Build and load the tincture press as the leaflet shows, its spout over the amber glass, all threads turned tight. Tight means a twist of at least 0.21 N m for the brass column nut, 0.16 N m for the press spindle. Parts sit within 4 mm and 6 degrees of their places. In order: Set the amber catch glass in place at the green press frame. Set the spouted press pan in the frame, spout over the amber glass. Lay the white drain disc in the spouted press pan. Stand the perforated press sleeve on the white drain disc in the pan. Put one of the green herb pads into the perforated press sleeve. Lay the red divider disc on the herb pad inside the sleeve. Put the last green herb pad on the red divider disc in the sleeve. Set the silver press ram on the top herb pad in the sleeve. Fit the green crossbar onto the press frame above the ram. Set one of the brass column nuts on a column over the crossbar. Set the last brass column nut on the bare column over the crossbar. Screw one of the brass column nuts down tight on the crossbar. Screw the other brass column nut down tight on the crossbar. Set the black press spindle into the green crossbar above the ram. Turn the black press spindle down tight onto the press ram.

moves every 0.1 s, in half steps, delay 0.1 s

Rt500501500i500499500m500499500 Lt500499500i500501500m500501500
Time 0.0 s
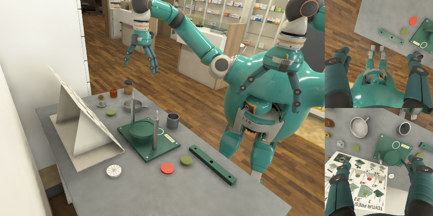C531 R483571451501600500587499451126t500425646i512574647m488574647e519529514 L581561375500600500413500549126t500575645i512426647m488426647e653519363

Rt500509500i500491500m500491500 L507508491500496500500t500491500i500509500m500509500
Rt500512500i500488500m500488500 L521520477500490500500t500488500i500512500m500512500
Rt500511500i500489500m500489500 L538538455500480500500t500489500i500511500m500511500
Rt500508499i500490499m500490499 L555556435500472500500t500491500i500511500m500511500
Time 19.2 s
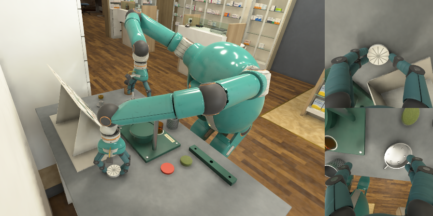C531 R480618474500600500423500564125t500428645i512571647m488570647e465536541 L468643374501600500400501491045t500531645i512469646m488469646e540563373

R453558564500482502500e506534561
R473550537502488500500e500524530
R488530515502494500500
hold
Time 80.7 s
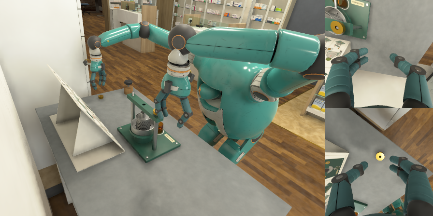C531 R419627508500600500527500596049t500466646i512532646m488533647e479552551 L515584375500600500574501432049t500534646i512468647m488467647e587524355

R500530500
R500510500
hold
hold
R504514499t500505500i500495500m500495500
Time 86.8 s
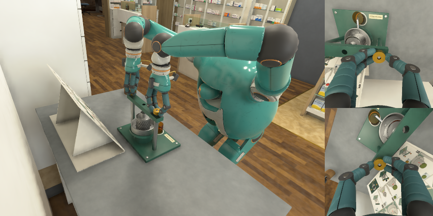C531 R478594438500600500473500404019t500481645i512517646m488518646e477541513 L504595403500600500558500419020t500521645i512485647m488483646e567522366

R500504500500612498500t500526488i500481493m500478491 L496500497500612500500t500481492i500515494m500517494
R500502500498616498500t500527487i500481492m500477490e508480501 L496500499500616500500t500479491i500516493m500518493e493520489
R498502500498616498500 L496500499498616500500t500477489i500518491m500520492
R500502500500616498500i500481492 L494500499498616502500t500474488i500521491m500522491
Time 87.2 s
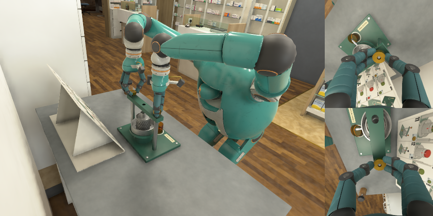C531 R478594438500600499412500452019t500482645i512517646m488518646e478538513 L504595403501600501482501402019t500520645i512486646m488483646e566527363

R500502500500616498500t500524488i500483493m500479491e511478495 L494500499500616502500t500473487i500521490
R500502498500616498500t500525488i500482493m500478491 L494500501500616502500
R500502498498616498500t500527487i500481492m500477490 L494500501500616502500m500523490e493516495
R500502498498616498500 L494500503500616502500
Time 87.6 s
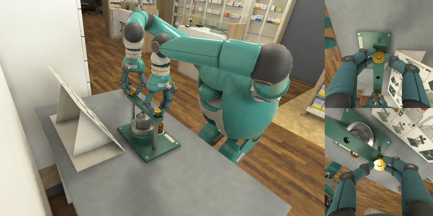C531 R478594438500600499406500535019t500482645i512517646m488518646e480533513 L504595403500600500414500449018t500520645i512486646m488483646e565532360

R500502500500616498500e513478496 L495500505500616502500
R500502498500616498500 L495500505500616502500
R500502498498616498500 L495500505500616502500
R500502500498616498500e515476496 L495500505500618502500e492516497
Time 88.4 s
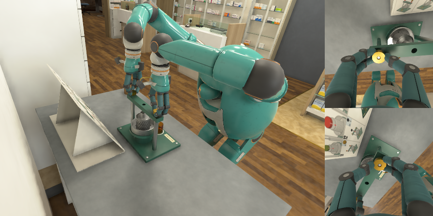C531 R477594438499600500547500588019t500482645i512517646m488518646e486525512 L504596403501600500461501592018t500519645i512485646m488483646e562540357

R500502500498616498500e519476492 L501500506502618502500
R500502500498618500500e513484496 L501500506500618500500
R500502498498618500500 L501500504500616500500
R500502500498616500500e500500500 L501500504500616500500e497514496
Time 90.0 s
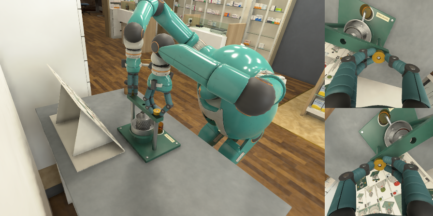C531 R477594438500600500509500400019t500482645i512516646m488518646e492517510 L504596403500600501583500445018t500519645i512485646m488483646e560550355

R496498499502478500500t500499500i500501500m500501500 L500496498500478498500t500501500i500499500m500499500
R496498499502462502500t500498500i500502500m500502500 L500496498500462498500t500502500i500498500m500498500
R496498497500430502500t500497500i500502500m500503500 L500496500500430500500t500503500i500497500m500498500
R498498498500402500500t500497500i500503500m500504500 L500498502500402500500t500504500i500497500m500497500
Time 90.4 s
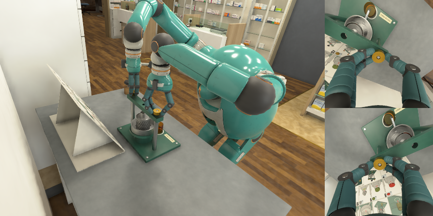C531 R477594438499600500530501405024t500479645i512520646m488520647e491518510 L504595403500600500593500463023t500522645i512482647m488480647e560550355

R498500500500390500500t500495500i500505500m500504500 L500500502500390500500t500506500i500491499m500494500e506482503
R498500500500388502500i500505500m500503500e485520506 L500500500500386500500i500491499
R500500498500388502500m500502500 L500498502500386500500t500502500i500494500
R501498496500388502500i500502500 L499498504500388500500i500498500
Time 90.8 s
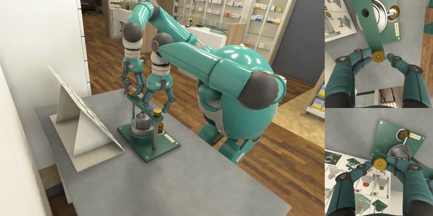C531 R477594438499600500590500456033t500474645i512525646m488524647e487523512 L504595403500600500591500542035t500527645i512475646m488475647e561546356

R498502498502386502500 L500502502500388500500e503484504
R498500498502386502500 L498502502502388500500i500501500
R500500498502388502500e488518502 L498500502502386500500
R502500498500388500500 L498500500500388500500
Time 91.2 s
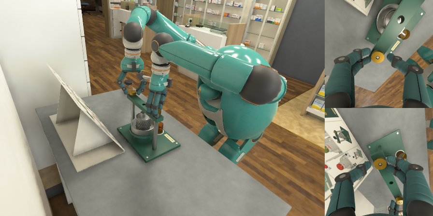C531 R476594438499600500593501537035t500474645i512526646m488525647e484528512 L504595404500600500530500595036t500527645i512474646m488474647e562543356

R502500498500388500500 L498498500500388500500
R500502500502388502500e490520501 L498502500500386498500e505482507
R502500500502386502500 L498500500500386500500
R504500501502386500500 L498498500500388500500
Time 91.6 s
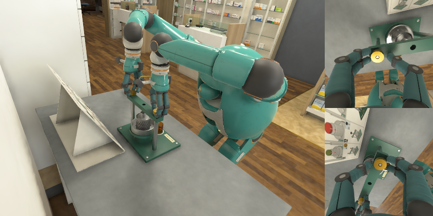C531 R477594437499600500536501593035t500474645i512526646m488525647e481532513 L503595404501600500450500586036t500527645i512474646m488474647e562539358

R502500500500388500500e492516503 L500498498500388500500
R500500500500388502500 L498500498500386500500
R502500500500388502500 L500500498500386500500e507478507
R502500500502388500500 L500500498502388500500
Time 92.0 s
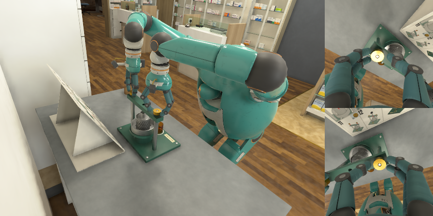C531 R477594437499600499456500590035t500474645i512526646m488525647e479536513 L503595403500600500402500521035t500527645i512474646m488474647e563536359

R502500502502386500500 L500500498502388500500
R502502502500386502500e494516501 L500502498500386498500e505480509
R500500502500388502500 L500500500500388498500
R500498502500386502500 L502498500500388500500
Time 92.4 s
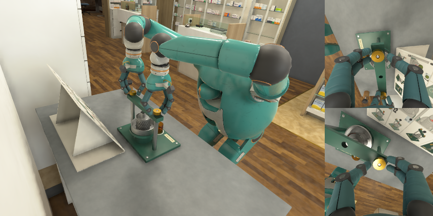C531 R478594438499600499404500528035t500474645i512526646m488525647e477540513 L503595403500600500418501442035t500527645i512474646m488474647e565532360

R500500502502388500500e494516499 L502500498500388500500
R500500502502388500500 L502500498500386500500
R500500500502388502500 L500500500500386500500e506474515
R498502502500386502500 L502500500500388498500
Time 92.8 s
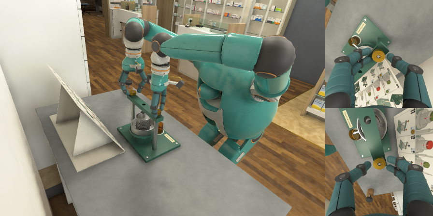C531 R477594438500600500415500448035t500474645i512526646m488525647e476543513 L504595403500600500488500401035t500527645i512474646m488474647e566528362

R498500502500386500500e496512499 L502500502500388498500
R498500502502396500500 L502500502500396500500
R500500500502434502500 L500500500500434500500
R500500498500474502500 L500500498500474500500
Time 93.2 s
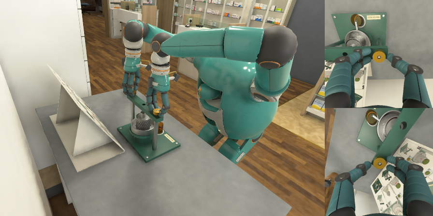C531 R477594438500600500475500403035t500474645i512526646m488525647e475546513 L504595403500600500560500420035t500527645i512474646m488474647e567523365

L500500500
hold
Rt500504500i500496500m500496500 Lt500496500i500504500m500505500
R502502500500504498500t500511500i500489500m500489500 L500500500500504500500t500489500i500511500m500511500
R502500500500506498500t500506499i500495499m500495499 L500500500500506500500t500494499i500505499m500506499
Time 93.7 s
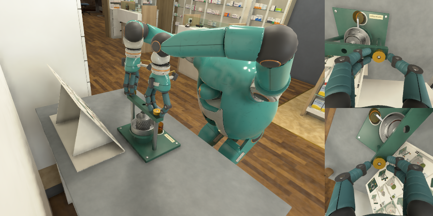C531 R477594438499600500480499402034t500474645i512525646m488525647e475547513 L504595403500600500564500423034t500526645i512475646m488475647e567522366

R500500500500504500500t500502500i500498500m500498500 Lt500500501i500502500m500503500
R500500500500510500500t500504499i500496499m500497499 L500500500502510500500t500497499i500501499m500502499
R500500500500548500500t500516494i500488496m500488496 L498500500500548500500t500486495i500510497m500511497
R500500500500590500500t500525489i500480493m500480493e504484503 L498500500500590500500t500475489i500518494m500518493e495514491
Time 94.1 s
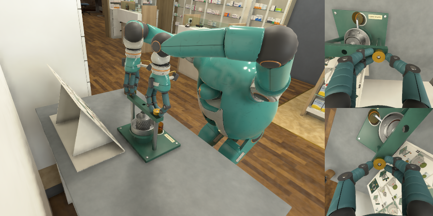C531 R477594438500600500475500403023t500479645i512520646m488519646e475547513 L504595403500600500560500420025t500523646i512480646m488481647e567523365

R500500500498610500500t500527486i500478491m500479491 L498500500500610502500t500472486i500522492m500521491
R500498498498614500500 L498500500500614502500i500520492
R500498498498616498500e506482499 L498500502500616500500m500520491
R500498498498616498500 L496500501500616500500t500476489i500518493m500518492
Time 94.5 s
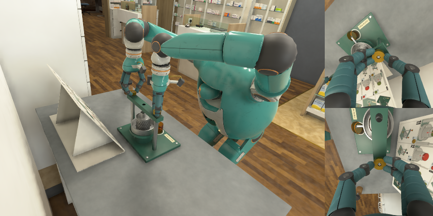C531 R478594438499600500417499444018t500482645i512518646m488516646e476544513 L504595403500600500491500400018t500519644i512483646m488484646e566527362

R500498498498616498500 L496500501500616502500t500480492i500514495m500515495e493518493
R498498498500616498500 L496498501500616502500t500478490i500517494m500517493
R498498498500616498500e508480497 L498500502500616502500t500475488i500519492m500519492
R498498498498616500500 L497500504500616502500t500474487i500520491m500521491
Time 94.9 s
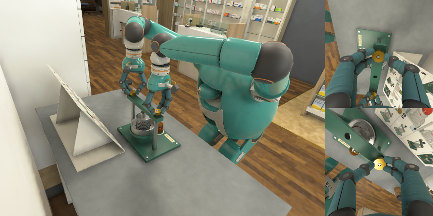C531 R478594438500600500403500526018t500482644i512518646m488516646e477541513 L504595403500600500419501441018t500519645i512483646m488484646e565531360

R498498498498616500500 L497500504498616502500
R496498497498614498500e508480499 L497500504498614500500e494514497
R496498497498616498500 L497500504500616500500t500475488
R496498499498616500500 L497500504500616500500
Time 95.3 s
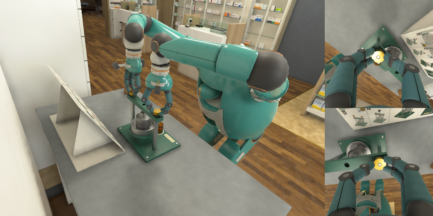C531 R478594437500600500455500589018t500482644i512518646m488517646e479536513 L503595403501600500402501521018t500518644i512483646m488484646e564535359

R496498499500616500500 L499500504500616502500
R496498499498616498500e512476498 L499500504502616502500e497514494
R496498499498616498500 L499500504502616500500
R496498501498614500500 L499500504500614500500
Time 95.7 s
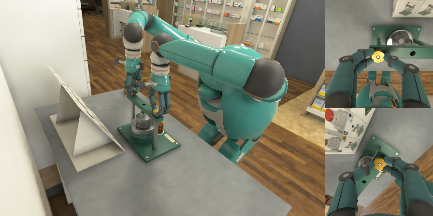C531 R477594437500600500538500592018t500482644i512518646m488517646e481532513 L504595403500600500452500588018t500518644i512483646m488484646e563539358

R498498502498614500500 L500500502500616502500e497516496
R498498502498616500500e514476500 L502500502500616502500
R498498502500616498500 L502498502500616500500
R498498502500616498500 L500500502500616500500
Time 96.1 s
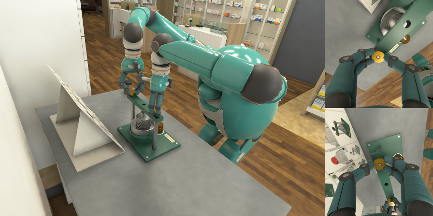C531 R477594438500600500594500533018t500482644i512518646m488517646e483528513 L504595403500600500533500594018t500518644i512483645m488484646e562543356

R500498502498616500500e518474498 L500500500500616500500e495516493
R500498502498616500500 L502500500500616500500
R500498502500614500500 L500500500500616500500
R500498502500614500500 L500500500500616498500t500480491i500516494m500517493e496514497
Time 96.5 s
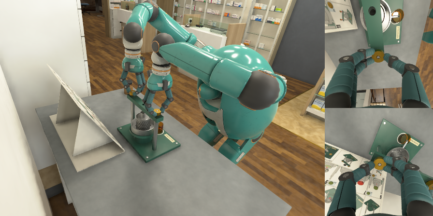C531 R477594438500600499587500451018t500482644i512518646m488517646e487523512 L504595403500600500593500537018t500518644i512483645m488484646e561547355

R502498500500614500500 L500500500500614500500t500481493i500515495m500516494
R502498500498608498500e523472491 L500500500500608500500t500482493i500514495m500515494
R502498500500570498500 L500500500500570500500t500481492i500515494m500516494
R500498500500526500500 Lt500478490i500517493m500518493
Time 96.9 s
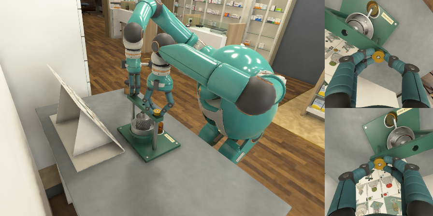C531 R477594438500600499523500403018t500482644i512518646m488516646e491518510 L504595403500600500590500457018t500519645i512483646m488484646e560550355

Lt500476489i500518493m500519492
Lt500482492i500514495m500514494
Rt500520491i500484494m500485494 Lt500486495i500510497m500511496
R500498500500496500500t500507498i500494499m500495499 L500500500500496500500t500495499i500504499m500504499
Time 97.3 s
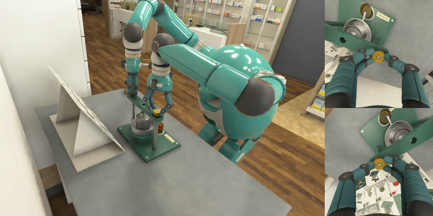C531 R477594438500600499511499401018t500482644i512518646m488516646e492517510 L504595403500600500585500447018t500519645i512483646m488484646e560550355

R500498500500490500500t500499500i500501500m500501500 L502500500500492500500t500501500i500499500m500499500
R500500500500478500500t500498500i500502500m500502500 L502500500500480500500t500502500i500498500m500498500
R500500500502462500500t500497499i500503499m500503499 L502500500500462500500t500503500i500497500m500497500
R500500500502430502500t500497500i500504500m500504500 L500500500500428498500t500504500i500496500m500497500e504484503
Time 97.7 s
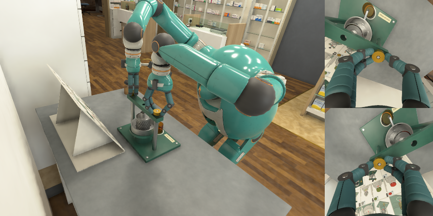C531 R477594438500600499523499403023t500479645i512521646m488518646e491517510 L504595403500600500590500457023t500521645i512481646m488481646e560550355

R498500500500398502500t500495500i500504500m500507500 L500500502500398498500t500505500i500494500m500494500
R498500500500382502500m500507501 L500498502500384500500m500493500
R498502500502380500500m500504500 L500502502500380500500t500502500m500496500
R500500498502380502500m500501500 L500500502500378500500e505478505
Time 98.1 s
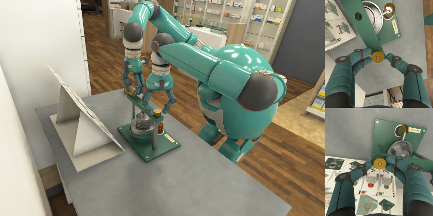C531 R477594438499600499583500444033t500475645i512524646m488525646e487522512 L504595403500600500596500529034t500526646i512475646m488475647e561547355

R498500498502380502500i500501500 L498500502500378500500
R500500498500378502500e488520500 L498498502500378500500
R500500498500380500500 L498500502500380500500
R500500498502380502500 L498500500500380500500
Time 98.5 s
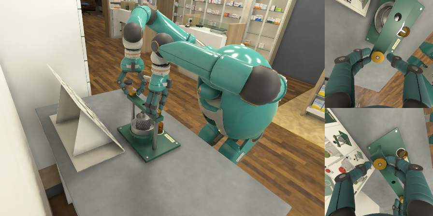C531 R477594438500600499596500529034t500474645i512525646m488525646e484527512 L504595404500600500538500593035t500526646i512474646m488474647e561543356

R502500498502378502500 L498500500500378500500e507478505
R502500498500378502500 L498500500500378500500
R502500500500380500500e489520505 L498498500500380500500
R502500500502380502500 L498500500500380500500
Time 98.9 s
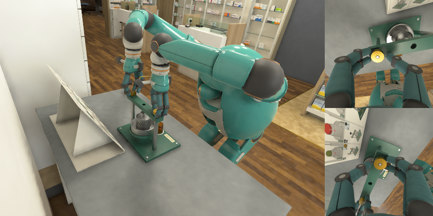C531 R477594437500600499538501593034t500474645i512525646m488525646e481532513 L504595404500600500452500588035t500526646i512474646m488474647e562540358

R502500500502380502500 L498500498500380500500
R502502500502378502500e492518501 L500500498502378500500e507478507
R502500500500378500500 L500498498500378500500
R502498502500380500500 L500498498500378500500
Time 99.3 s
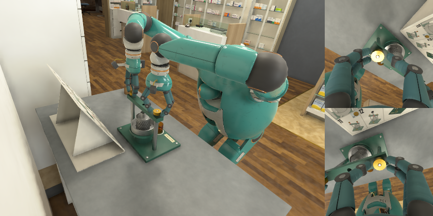C531 R477594437499600500452500588034t500474645i512525646m488525646e479536513 L503595403500600500402500518035t500526646i512474646m488474647e563536359

R500500502502380502500e494514501 L500502498500380498500
R500502502502378502500 L500500498500380500500
R502500500502378500500 L500500498500378500500e509476509
R502500502500380500500 L502500500502378500500
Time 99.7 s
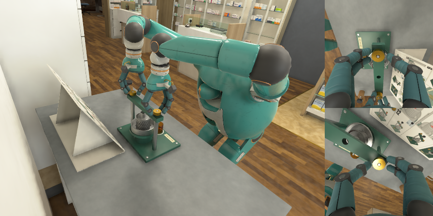C531 R478594438500600500402500518034t500474645i512525646m488525646e477540513 L503595403500600500424500435035t500526646i512474646m488474647e565532360

R500500502500380502500 L502500500500380500500
R500502502500378502500e496514501 L502500500500380498500e506476513
R498500502502380502500 L502500500500380498500
R498498502502380502500 L502498500500378500500
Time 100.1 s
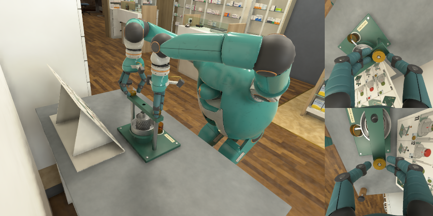C531 R478594438500600499424499435034t500474645i512525646m488525646e476544513 L504595403500600500503500400035t500526646i512474646m488474647e566527363

R498500502502386500500 L502500500500386500500
R500502500500428500500 L500500500500428500500
R500502500500472500500 L500500500500474500500
hold
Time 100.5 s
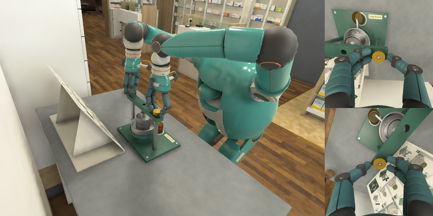C531 R477594438500600499479499402034t500474645i512525646m488525646e475548513 L504595403500600500563500422035t500526646i512474646m488474647e567523365

hold
R500500500500504500500t500503500i500496500m500497500 L500500500500504500500t500496500i500503500m500504500
R500500500500506500500t500511500i500489500m500489500e502492498 L500500500500506500500t500489500i500511500m500511500
Rt500505499i500496499m500496499 Lt500493498i500505499m500505499
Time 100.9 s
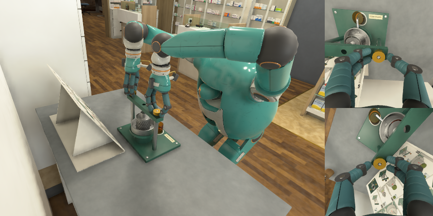C531 R477594438500600499478499402032t500475645i512524646m488524646e475548513 L504595403500600500562500422032t500525646i512476646m488476647e567523365

R500498500500510500500t500501500i500498500m500499500 L500500500500510500500t500499500i500502500m500502500
R500500500500548500500t500505499i500496499m500497499 L498502500500548500500i500504501m500501500e498504498
R502500498500590500500t500516494i500487496m500488496 L498500500500588500500i500503501m500500501
R502500498498610498500t500525489i500480493m500480493 L498500500500610500500i500504500m500499500
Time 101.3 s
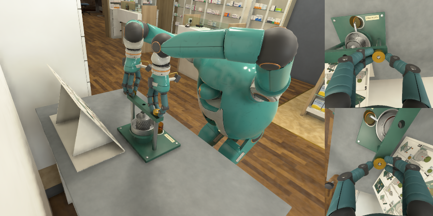C531 R477594438499600500455500411022t500480645i512519646m488520646e475546513 L504595403500600500541500409025t500523646i512481647m488480647e567523365

R500500498498614498500t500520491i500483494m500485495e506482503 L498500500500614500500t500493498i500505498m500505499
R500500498498616498500t500518493i500485495m500487496 L498500500500614502500t500482493i500513495m500513495
R500500498500616500500t500518492 L498500500500614502500t500473487i500520491m500521491
R500500498500614500500t500520491i500484494m500486495 L498500502500616500500t500475488m500518492e493518493
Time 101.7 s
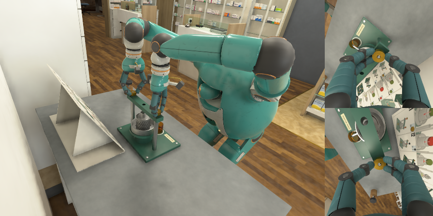C531 R478594438500600499404500474019t500482644i512518646m488517645e476543513 L504595403500600500460500408020t500520645i512483646m488482646e566528362

R498500498498614498500t500522490i500483493m500484494 L498500502500616500500t500481492i500514494m500514495
R498500498498616498500t500523489i500481493m500483494e508480501 L498498502500614502500t500481492i500515494m500514495
R498500498498616498500t500525488i500480492m500481493 L498498502500614502500t500478490i500517493m500517494
R498500498500614500500m500482493 L497498504500616500500t500475488i500519491m500519492
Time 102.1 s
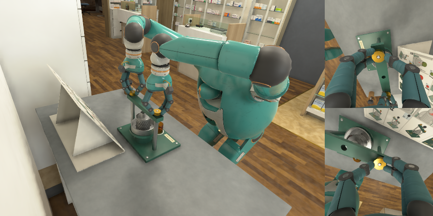C531 R478594438500600500416500555018t500482644i512517646m488517645e477540513 L504596403500600500405500469019t500520645i512484646m488483646e565533360

R496500497500614500500e508480497 L497498504500616500500t500476489i500519492e492514499
R496500497498616498500 L499498504500614502500t500481492i500515494m500515494
R496500499498616498500 L499498504500614502500t500479491i500518493m500517493
R496500499498614500500e510480499 L499500504500616502500t500476489i500520492m500519492
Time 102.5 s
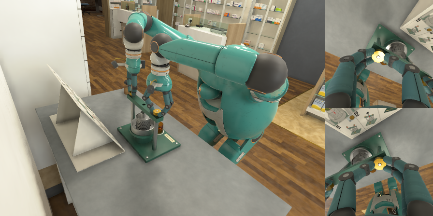C531 R477594437500600500485500599018t500482644i512517646m488517645e479536513 L504596403500600500413500550019t500519645i512483646m488482646e563537358

R496500499498614500500 L499498504500616500500t500475488i500521491m500521491
R496500501498616500500 L499498504500616500500e496510497
R496500501498616498500 L499500504500616500500
R498500502498614498500e512476500 L502498502502614502500
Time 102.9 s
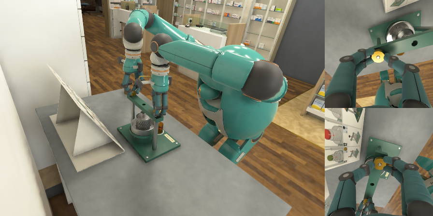C531 R477594437500600500564500577018t500482644i512517646m488517646e481532513 L504596403501600500481501598019t500519644i512483646m488482646e562541357

R498500502498614500500 L502498502502614500500
R498500502500616500500 L502498502500616500500
R500500502500616498500 L502498502500616500500t500478490i500519492m500519492
R500500502498614498500e517476496 L502498502500616500500t500475488i500521491m500521491e498512498
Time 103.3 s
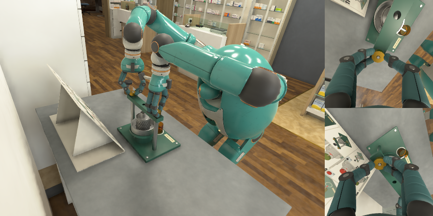C531 R477595438500600500600500503018t500482644i512518646m488517646e484527512 L504596403500600500560500580019t500519644i512483646m488482646e561544356

R500500502498614500500 L502498500500616500500
R502500502500614500500 L502498500500614500500
R502500502500614498500 L500500500500614500500e496514497
R502500500500614498500 L500498500500616500500t500478490i500519492m500519492
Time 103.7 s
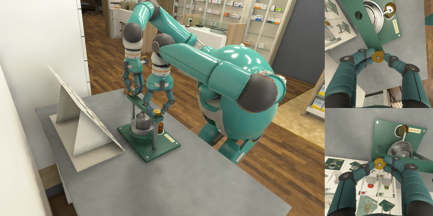C531 R477595438500600500569500427018t500482644i512517646m488517646e487522512 L504596403500600500600500508019t500519644i512484646m488482646e561548355

R502500500500608500500 L500498500500608500500t500479491i500517493m500518493
R502500500500568500500 L500500500500568498500t500482492i500515494m500516494
R500500500500526500500 Lt500479491i500517493m500518493
L502498500500504500500t500480491m500517493
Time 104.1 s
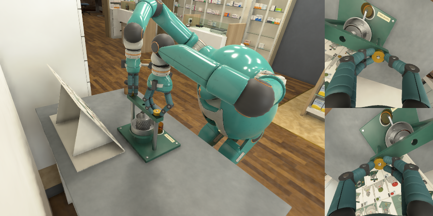C531 R477595438500600500514500401018t500482644i512517646m488517646e490518510 L504596403500600500586500449019t500519645i512484646m488482646e560551355

Lt500483493i500514495m500515495
Lt500480491i500516493m500517493
Rt500519492i500484494m500486495 Lt500484493i500513495m500514495
R500500500500496500500t500507498i500494499m500495499 L500500500500496500500t500494498i500505498m500505498
R500500500500490500500t500499500i500501500m500501500 L502498500500490500500t500501500i500499500m500499500
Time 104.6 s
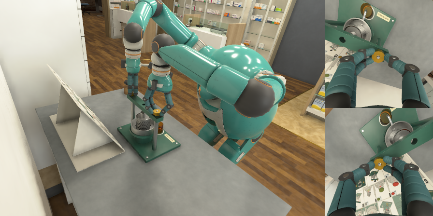C531 R477595438500600500513500401018t500482644i512517646m488517646e491518510 L504596403500600500586500448019t500519645i512483646m488482646e560551355

R500500500500478500500t500498500i500502500m500502500 L502498500500478498500t500502500i500498500m500498500
R500500500500464500500t500497500i500503500m500503500 L502500500500464498500t500503500i500497500m500497500e502490502
R498500500500434502500t500497500i500504500m500504500e492510503 L500500500500432500500t500504500i500496500m500497500
R498500500500404502500t500495500i500506500m500505500 L500500500500404500500t500505500i500493500m500496500
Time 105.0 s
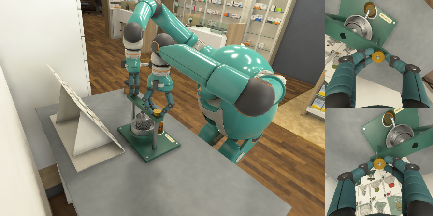C531 R477595438500600500529500404024t500479645i512520646m488520646e490519511 L504596403500600501593500462024t500521645i512481646m488479646e560550355

R500500500502390502500t500495500i500504500m500505500 L500500502500392500500i500493500
R498502500502388500500t500497500 L500502502500388500500i500496500e504486503
R498500498502390500500 L500500502500388500500
R498500498500390502500 L500498502500388500500m500499500
